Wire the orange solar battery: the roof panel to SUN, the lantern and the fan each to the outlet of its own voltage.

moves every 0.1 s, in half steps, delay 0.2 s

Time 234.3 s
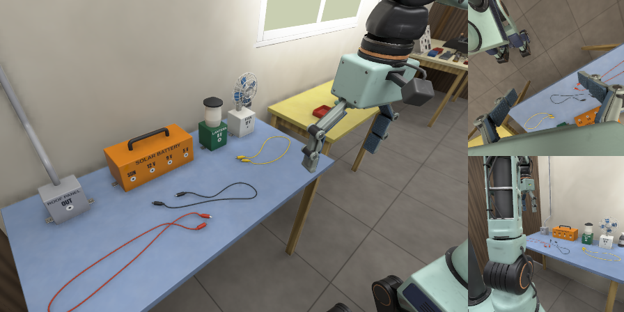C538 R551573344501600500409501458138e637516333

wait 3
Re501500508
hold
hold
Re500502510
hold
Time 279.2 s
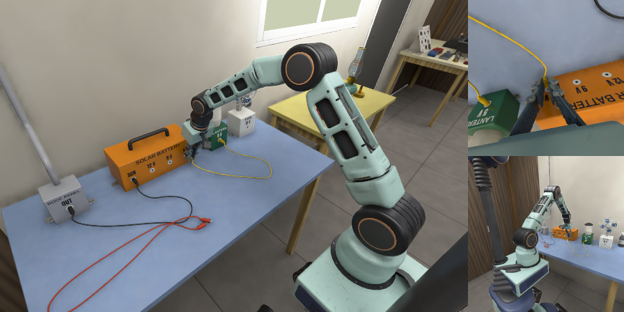C538 R464657449477594524427500432011e540544385

R471494531507500505500
R466494535509500508500
hold
R473492530
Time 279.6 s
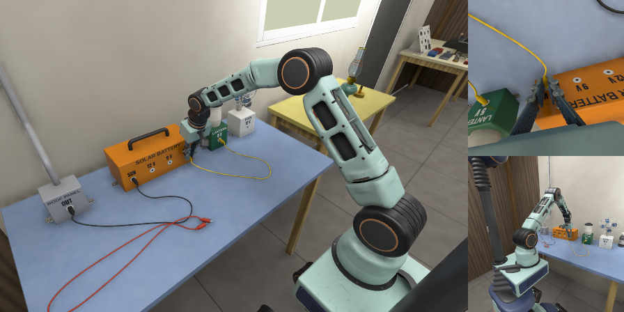C538 R463657450479595523426500432011e538547387

hold
hold
R474494526
R479494522
R487496513506498508500
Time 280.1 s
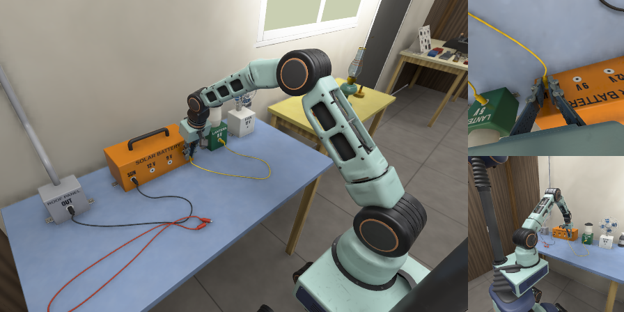C538 R463658450479595523426500432011e537547387

R494498505504498505500
R500498500503500503500
R502498496
hold
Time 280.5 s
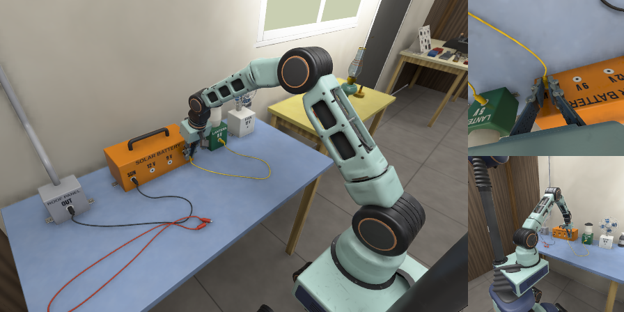C538 R463658450477594524427500432011e538546387

R502498496500500500520
hold
hold
hold
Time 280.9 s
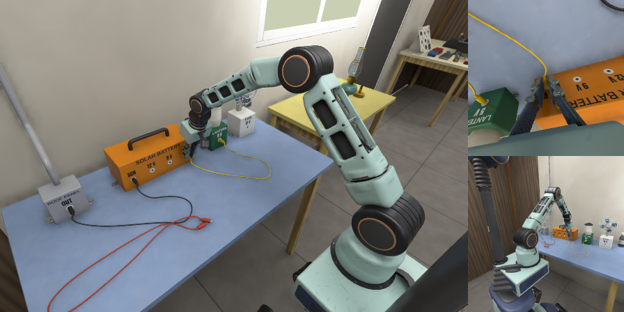C538 R463658450477594524426500432018e539545386

hold
hold
R503490497500500500491
R507478492
R512466483500508500500
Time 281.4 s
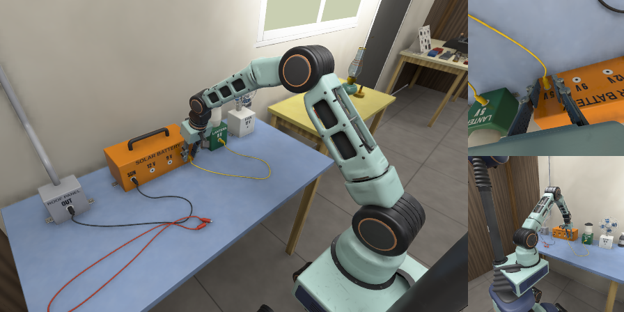C538 R463657450477594525427500432032e539545386

R516462472500516500500
R514472463500526500500
R511488460500534500500
R509498460499538498500
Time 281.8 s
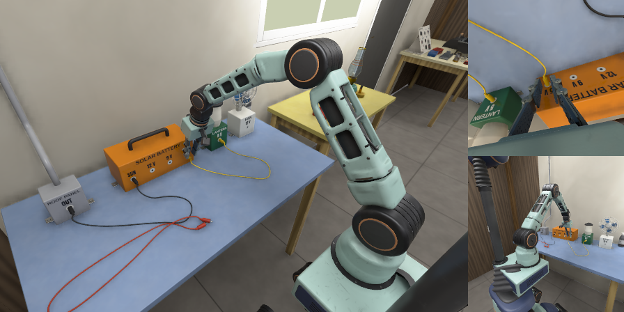C538 R465651446478594526423499437023e541540381

R509496460499538498500e483488460
R510496461500538500500
R511498460499538498500
R510496458499538498500
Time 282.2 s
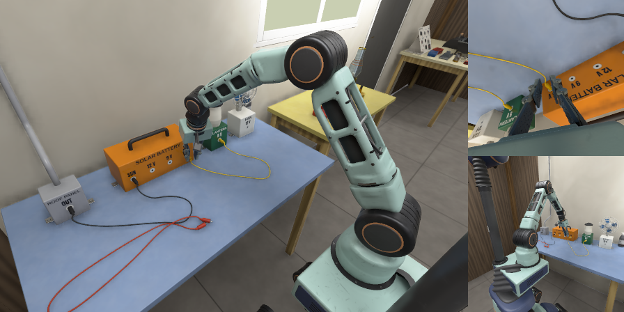C538 R468649437486594531409499459023e538536371

R513498462500538500500
R511500463500538500500
R511502463499538498500
R511504466499538498500
